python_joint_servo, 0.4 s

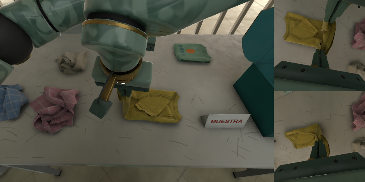R joints 138 7 -104 115 -104 84 -92, 426 29 133, 27 3 -96, 11 99 6, 4. L joints 109 7 -80 76 149 -138 -64, 530 12 131, -14 8 -99, 13 99 7, 4. Torso joints 186. Base. Head 0 52. Camera 213 0 411, 62 0 -79, 0 -100 0
right.servo_j([2.415, 0.118, -1.819, 2.007, -1.818, 1.464, -1.612])
right.gripper.move(0.004)
left.servo_j([1.901, 0.116, -1.402, 1.319, 2.598, -2.404, -1.117])
left.gripper.move(0.004)
torso.move(0.186)
base.move(0.000, 0.000, 0.000)
head.move(0.000, 0.907)

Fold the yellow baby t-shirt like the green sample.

right.servo_j([2.424, 0.278, -1.848, 2.172, -1.856, 1.435, -1.586])
right.gripper.move(0.005)
left.servo_j([1.906, -0.034, -1.416, 1.195, 2.561, -2.385, -1.108])
left.gripper.move(0.000)
